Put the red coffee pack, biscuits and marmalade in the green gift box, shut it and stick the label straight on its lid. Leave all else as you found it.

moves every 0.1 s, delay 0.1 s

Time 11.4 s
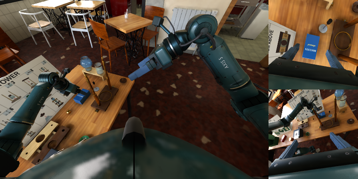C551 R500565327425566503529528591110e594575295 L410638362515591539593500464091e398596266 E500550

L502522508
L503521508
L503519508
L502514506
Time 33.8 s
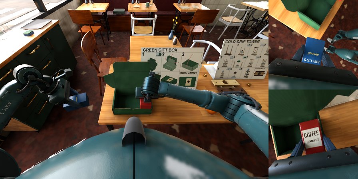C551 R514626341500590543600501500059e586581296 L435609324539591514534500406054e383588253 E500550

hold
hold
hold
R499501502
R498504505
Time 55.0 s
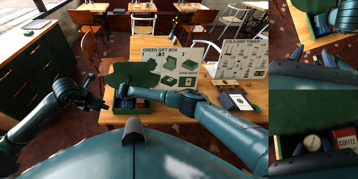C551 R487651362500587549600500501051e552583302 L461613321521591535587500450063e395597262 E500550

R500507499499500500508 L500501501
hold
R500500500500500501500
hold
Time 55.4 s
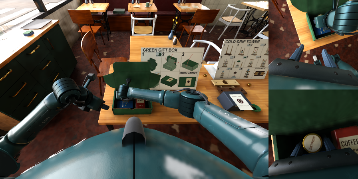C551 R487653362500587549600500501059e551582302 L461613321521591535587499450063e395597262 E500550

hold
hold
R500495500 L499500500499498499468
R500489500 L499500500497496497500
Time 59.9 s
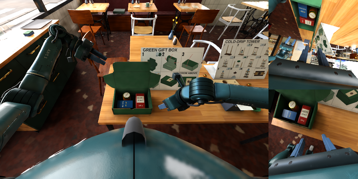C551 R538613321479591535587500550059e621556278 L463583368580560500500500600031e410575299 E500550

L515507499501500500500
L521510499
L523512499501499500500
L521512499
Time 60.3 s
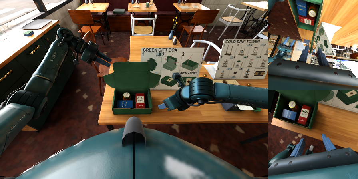C551 R538613321479591535587500550059e621556278 L471586368580560501500499600031e413578298 E500550

L518512500
L515511500
L511509500e509506500
L507505500
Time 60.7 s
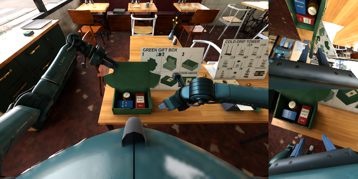C551 R538613321479591535587500550059e621556278 L478591368580560501500499600031e416581298 E500550

L503502500
hold
L500500500500500500470
L500500500
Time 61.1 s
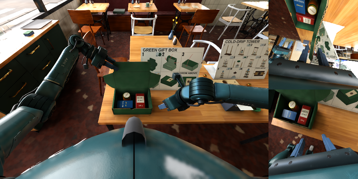C551 R538613321479591535587500550059e621556278 L479592368580560501500498600028e417582298 E500550

hold
hold
hold
hold
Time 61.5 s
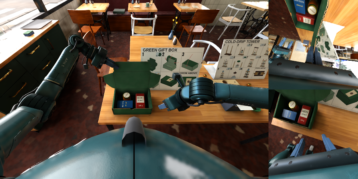C551 R538613321479591535587500550059e621556278 L479592368580560501500499600003e417582298 E500550

hold
L500500500503500500500
L500500499506500500500
L500501497510500500500
L500501496514500500500
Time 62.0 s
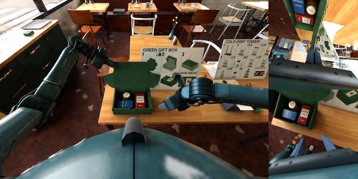C551 R538613321479591535587500550059e621556278 L479592368580560505499493600002e415584296 E500550

L500502496517501500500
L499503497519500500500
L499503496519500500500
L499504497519500500500
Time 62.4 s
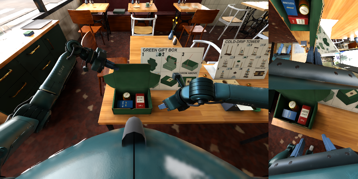C551 R538613321479591535587500550059e620556278 L479592366580557519499469595002e411590288 E500550

L500505497520500500500
L499506497520501500500
L499506497519501500500
L500507498518500500500
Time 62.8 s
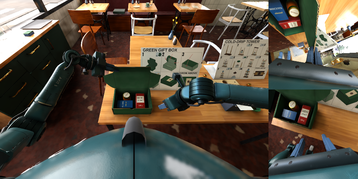C551 R538613321479591535587500550059e620556278 L479593364580550534500443582002e408595280 E500550

L500508498518500500500e501515478
L500509498518500500500e503515478
L500510498518500500500e502514479
L500510499518500501500e503513480
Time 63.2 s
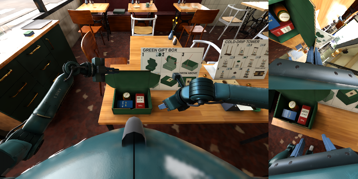C551 R538613321479591535587500550059e620556278 L479594363580538547499423564002e408601271 E500550

L500511499517500501500
L500512499517500501500
L500512499517501501500
L501513500517501501500
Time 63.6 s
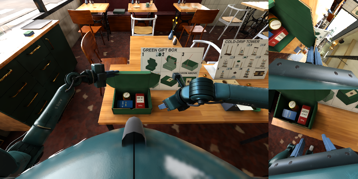C551 R538613321479591535587500550059e621556278 L479596362580523556499408539002e410605263 E500550

L501514500516501501500
L501514500516501501500
L501515500516501501500
L502515500515501501500
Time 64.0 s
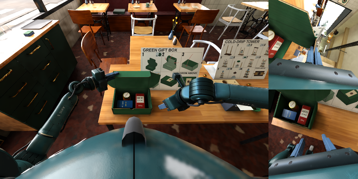C551 R538613321479591535587500550059e621556279 L478598362580506560499401512002e415610258 E500550

L502516501515500501500
L502516502515500501500
L502517502514500501500
L503517502514500501500
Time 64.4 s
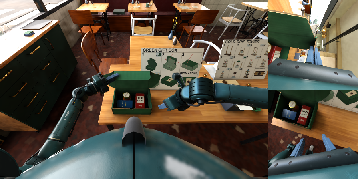C551 R538613321479591535587500550059e621556279 L478600363580490559499401484002e425613256 E500550

L503518503515500501500
L503518504514500501500
R500501501 L503518504514499501500
L503518504514499501500
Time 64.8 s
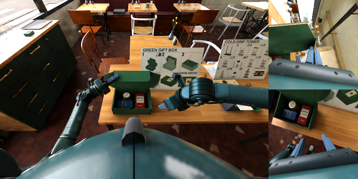C551 R538613321479591535587500550059e621556279 L478602364580474554499410457003e434614260 E500550

L504518504513499501500
L504518504511499501500
L504518503507499501500
L504517502502499501500
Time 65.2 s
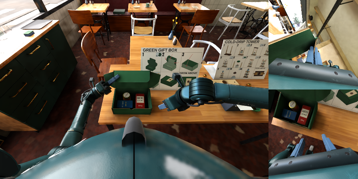C551 R538613321479591535587500550059e621556279 L478604366580461546499423436003e438611267 E500550

L504515500496499501500
L504514499491499501500
L504512497486500501500
L503511496481500501500e497507478
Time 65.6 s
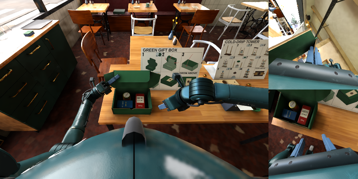C551 R538613321479591535587500550059e621556279 L478604366580461547499423437003e437612265 E500550

L503510495478500501500
L503509494477500501500
L503508494477500501500
L503508494477500501500
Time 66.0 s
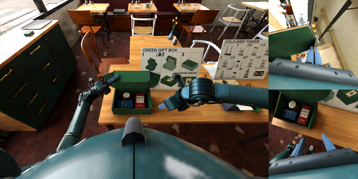C551 R538613321479591535587500550059e621556279 L478602363579474555499409458003e433614257 E500550

L502507495477500501500
L502506496477500501500
L502506497478501501500
L501505497478501501500
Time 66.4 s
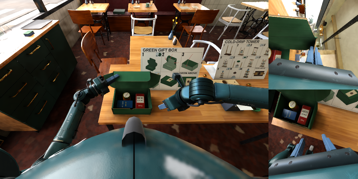C551 R538613321479591535587500550059e621556279 L478600361579490560499401485003e422613254 E500550

L501505497479501501500
L501505497480501501500
L501506497484501501500
L501507498489501501500
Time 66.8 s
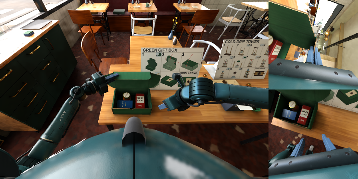C551 R538613321479591535587500550059e621556279 L478598360579505561499400510003e412608256 E500550

hold
hold
hold
R503497510503500501460 L501508500496501501514
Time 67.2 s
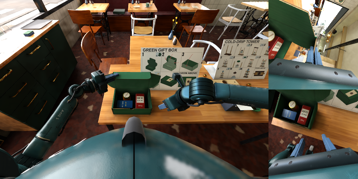C551 R538613321479591535587500550059e620556279 L478598360579508561499401514002e410608257 E500550

R507493522506500503460 L500508499
R512491536509499505460 L497505497
R516492545511499507460 L493501495498501500500
R517499551512499508464 L486499490498501500500
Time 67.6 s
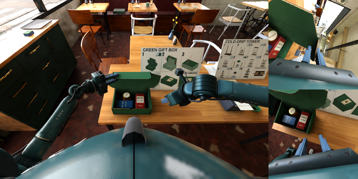C551 R541610332474586544586500551031e623554274 L478599358580510560500401517017e409607255 E500550

R517507553512498508500 L480497487498500500500
R517512553513498508500e499503500 L479498487499500502500
R516512552513498508500 L481500489501501505484
R510512550512497508500 L485502493504503509500
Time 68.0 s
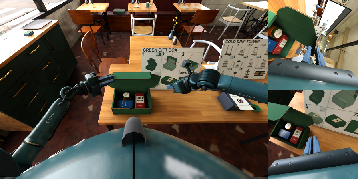C551 R549613354464573558585501553000e623556274 L470598353580513559502402518017e402605250 E500550

R503513546512497508500 L488503497507504513500
R495512536510497506500 L490505499508504514500
R489509524508497504500 L490506500509504515500
R490505511 L488507500509504515500
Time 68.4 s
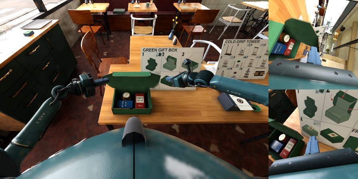C551 R549617372454560566582500557000e618561279 L465600352580522557521403508000e397601251 E500550

R496502503 L485508500509504515500
L482509499509504515500e492494498
R500501500500500501500 L479510500509505515500
L476511500509505515500
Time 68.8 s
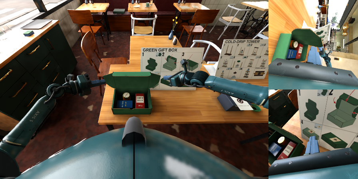C551 R548618374453558567582500558000e617562280 L458604352577531556542410492000e393598250 E500550

R500500500500500500500 L474511500509504515500
L476512500509504515500
L479511503509504515500
L484510506509504515500
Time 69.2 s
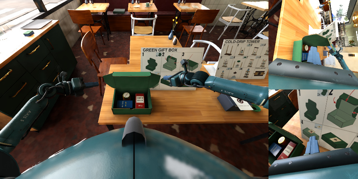C551 R548618374453557567582500558000e617562280 L448608352572540556560423477000e389595249 E500550

L490509509509504515500
L496509511509505515500
L500508514509505515500
L504506516509504515500
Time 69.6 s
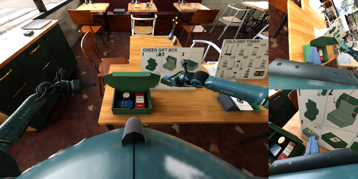C551 R548618374453557567582500558000e617562280 L444612356566548558573443464000e389594253 E500550

L505506516509504515500
L506506516509504515500
L507505517509504515500
L507505517509504515500
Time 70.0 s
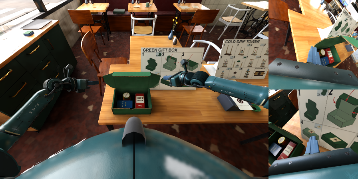C551 R548618374453558567582500557000e617562280 L447615364558554561581466453000e391594260 E500550

L506505517509504514500
L506505516509504514500
L505505515508504513500
L504504511506503510500
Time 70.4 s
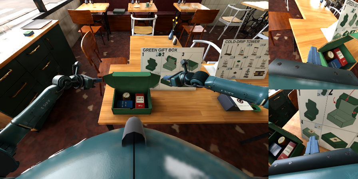C551 R548618374453558567582500558000e617562280 L450617371550557565583490445000e395594266 E500550

L503502507504501506500
L501501503502500503500
hold
hold
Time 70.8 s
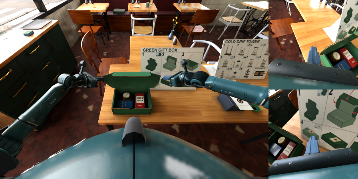C551 R548618374453558567582500558000e617562280 L450618373547557567582500443000e396594267 E500550

hold
hold
Re499510496
Re498519492
Re497521491
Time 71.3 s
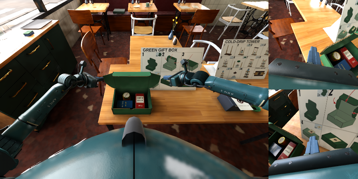C551 R548618374453558567582500558000e617566278 L450618373547557567582500443000e396594267 E500550

Re496521491
Re495522490
Re493522491
R501500501e492522491
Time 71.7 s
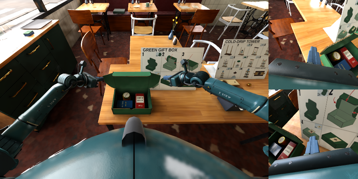C551 R548618374453558567582500558000e615575274 L450618373547557567582500443000e396594267 E500550

Re490523491
Re489524490
Re487524490
R500500500e485525490
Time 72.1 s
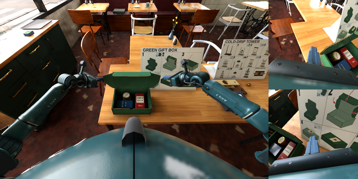C551 R548618374453557567582500558000e610585271 L450618373547557567582500443000e396594267 E500550

R501500500e482525491
Re479525491
Re483519493
L500500500
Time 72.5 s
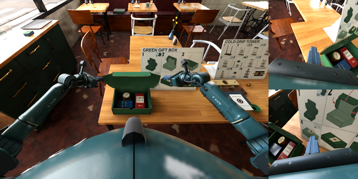C551 R548618374452557567582501558000e602595267 L450618373547557567582500443000e396594267 E500550

R500500500
hold
R500500500
hold
R497499500 L501499500
R492499499 L503498499
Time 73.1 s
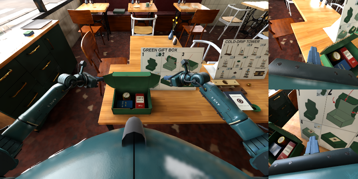C551 R548618374453557567582500558000e602595267 L450618373547557567582500443000e396594267 E500550

R485499497501500499500 L507496498
R480499495 L509495496
R481499490 L509496492
R486499486 L508498487
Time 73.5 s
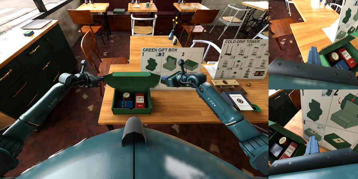C551 R541617372453557567582499558000e599597267 L453616372547557567582500443000e397595267 E500550

R490499484 L508499484
R489499483 L511498483
R486498482 L514497483
R484497483 L516496484
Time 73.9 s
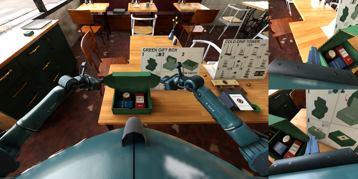C551 R537617365454557568582499557000e599599263 L456616365546558568583500444000e395596262 E500550

R484498486 L516497487500502499500
R485497488500498501500 L515496489
R485496490500497500500 L515495490500503500500
R485495492500496500520 L515495492500504500520
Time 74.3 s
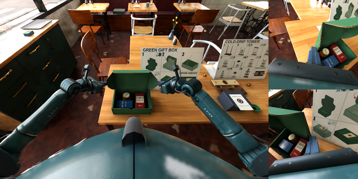C551 R532616359452557567581499558000e598601261 L462615360547558567581500442000e397598261 E500550

R486495495500494501500 L513494495501506499500
R490496497500491501500 L511495498500509499500
R494497500500488500500 L507496501500512500500
R495497503500486500500 L504497503500514500500
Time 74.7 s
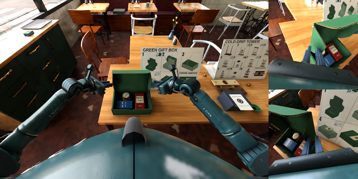C551 R527614357446557561575499566020e600598264 L467613358554558561575500434020e395596264 E500550

R497496505500485500500 L502497504501515500500
R497496505501484500525 L502496505501516500525
R498495505503483499500 L503495505502517500500
R497495505504482498500 L503494506504517501500
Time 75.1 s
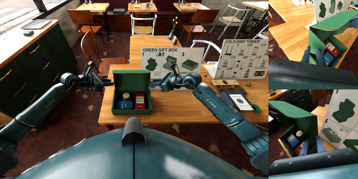C551 R525613360434557548558498581029e602593270 L468612360566558548558502419024e394591270 E500550

R496494506505482498500 L503494506505518502500
R496495506505482498513 L503495505505519502518
R497495505504481498500 L504496505504519502500
R496496504504481498500 L505496504504519502500
